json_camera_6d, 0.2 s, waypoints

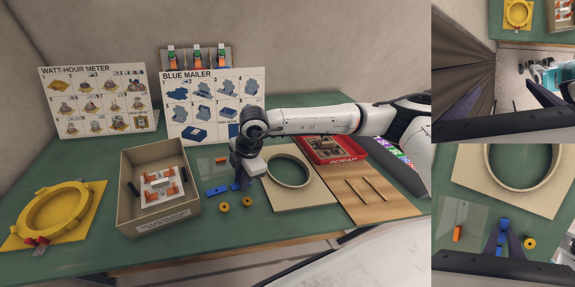R 85 137 545, 0 72 70, 36 65 -67, 21. L -499 190 -83, 0 72 69, 94 -24 25, 128. Base. Head -20 44. Camera 491, 0 -72 -69
{"right": {"position": [0.085, 0.137, 0.545], "rotation": [0.935, -0.247, 0.256, 0.356, 0.650, -0.671], "gripper": 0.021}, "left": {"position": [-0.499, 0.190, -0.083], "rotation": [-0.344, -0.652, 0.676, 0.939, -0.238, 0.247], "gripper": 0.128}, "base": [0.000, 0.000, 0.000], "head": [-0.350, 0.768]}

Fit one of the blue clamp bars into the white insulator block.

{"right": {"position": [0.083, 0.124, 0.532], "rotation": [0.935, -0.247, 0.256, 0.356, 0.651, -0.671], "gripper": 0.000}, "left": {"position": [-0.499, 0.190, -0.083], "rotation": [-0.343, -0.652, 0.676, 0.939, -0.238, 0.247], "gripper": 0.128}, "base": [0.000, 0.000, 0.000], "head": [-0.350, 0.768]}
